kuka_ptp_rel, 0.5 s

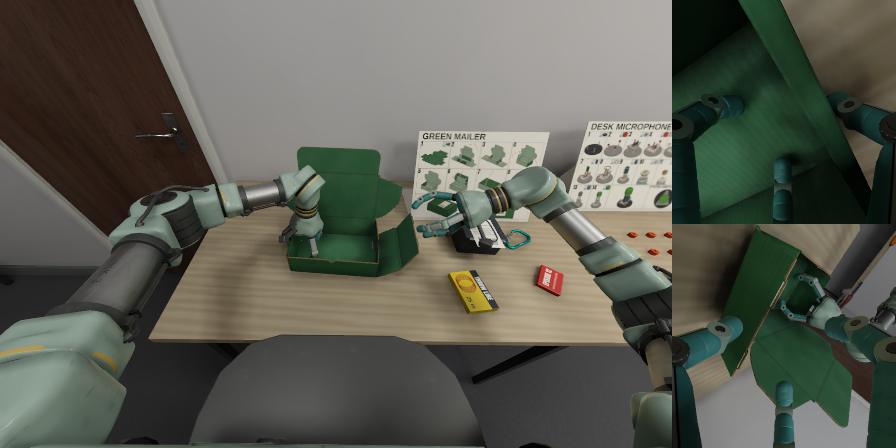R joints 51 53 -41 88 -87 90 89, 519 -221 962, 7 86 -51, 4 51 86, 79, tips 0 -48 147, 41 24 147, -41 24 147. L joints 78 19 -90 79 -137 107 113, 553 98 819, 1 9 -100, 8 99 9, 78, tips 0 49 147, 38 -24 146, -40 -24 146. Torso joints 338. Base. Head 1 45. Camera 106 -1 1375, 70 1 -71, 1 -100 0

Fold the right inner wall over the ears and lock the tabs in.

R: PTP_REL {A1 -6.66, A2 -1.06, A3 -0.69, A4 -8.30, A5 2.68, A6 -1.00, A7 -12.95}
R: GRIP(80.4)
L: PTP_REL {A1 -0.01, A2 -0.01, A3 0.01, A4 -0.05, A5 0.01, A6 -0.01, A7 -0.03}
L: GRIP(76.3)
L: SET_index({index_x 2.6, index_y 0.0, index_z 1.8})
L: SET_middle({middle_x -2.2, middle_y -0.4, middle_z 0.4})
